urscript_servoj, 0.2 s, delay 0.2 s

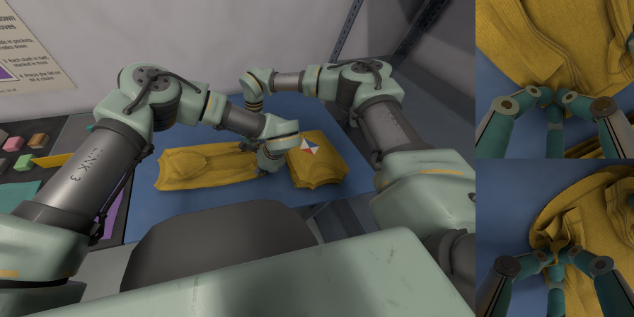R joints 88 26 -106 77 -108 98 79, 525 -167 19, -22 0 -98, -49 87 11, 2, tips 0 -8 148, 8 5 148, -6 6 147. L joints 94 -17 -113 89 -123 82 86, 404 -175 20, 22 0 -97, 97 0 22, 3, tips 0 9 147, 9 -5 147, -8 -4 147. Torso joints 327. Base. Head -12 54. Camera 97 -16 552, 57 -12 -82, -20 -98 0
servoj([1.5367, 0.4570, -1.8488, 1.3425, -1.8871, 1.7083, 1.3716]) # right
rq_move(251) # right
set_thumb([0.000, -0.008, 0.148]) # right
set_index([0.008, 0.005, 0.148]) # right
set_middle([-0.006, 0.006, 0.147]) # right
servoj([1.6412, -0.3034, -1.9734, 1.5481, -2.1399, 1.4367, 1.4975]) # left
rq_move(250) # left
set_thumb([0.000, 0.009, 0.147]) # left
set_index([0.009, -0.005, 0.147]) # left
set_middle([-0.008, -0.004, 0.147]) # left
set_torso([0.327])
set_base([0.000, 0.000, 0.0000])
set_head([-0.2020, 0.9502])

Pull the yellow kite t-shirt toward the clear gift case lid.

servoj([1.5637, 0.4534, -1.8473, 1.3477, -1.8785, 1.7327, 1.3668]) # right
rq_move(190) # right
set_thumb([0.000, 0.021, 0.128]) # right
set_index([-0.025, -0.015, 0.118]) # right
set_middle([0.025, -0.014, 0.118]) # right
servoj([1.6723, -0.2881, -1.9526, 1.5818, -2.1260, 1.4532, 1.4984]) # left
rq_move(194) # left
set_thumb([0.000, -0.019, 0.128]) # left
set_index([-0.023, 0.014, 0.118]) # left
set_middle([0.025, 0.015, 0.118]) # left
set_base([0.000, 0.000, 0.0001])
set_head([-0.2039, 0.9500])
